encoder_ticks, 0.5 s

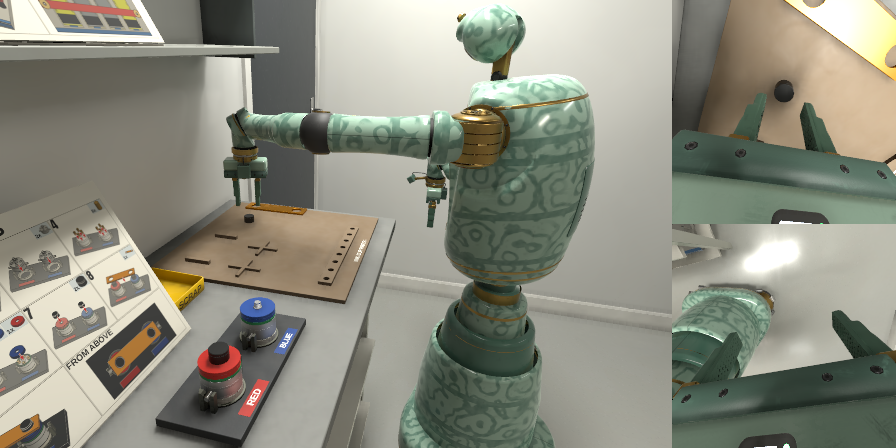R joints -8 14 5 135 123 162 98, 286 -295 767, 0 0 -100, 28 -96 0, 110. L joints 98 21 -97 42 127 -103 -6, 657 253 921, -1 0 -100, -85 -52 1, 43. Torso joints 286. Base. Camera -87 1119 1331, 43 -81 -39, -88 -48 3
1963,2202,2106,3584,3450,3896,3161,110,3168,2289,947,2528,3490,880,1980,43,286,0,0,2048

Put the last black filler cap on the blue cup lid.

1963,2202,2107,3583,3450,3896,3160,110,3151,2287,949,2524,3466,909,1973,43,286,0,0,2048
